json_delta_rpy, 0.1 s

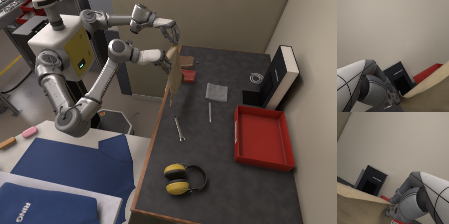R 679 -173 1244, 51 22 -83, 85 2 53, 0, tips 17 45 135, 22 56 136, 7 51 136, -12 52 132. L 678 48 1241, 51 -19 -84, -85 5 -53, 0, tips 18 -46 135, 18 -56 136, 6 -48 132, -11 -51 132. Base. Camera 822 -878 1820, -12 61 -78, 98 19 -1

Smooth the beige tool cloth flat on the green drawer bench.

{"right": {"position": {"x": 0.7, "y": 0.0, "z": -0.4}}, "left": {"position": {"x": 0.7, "y": 0.0, "z": -0.4}}}
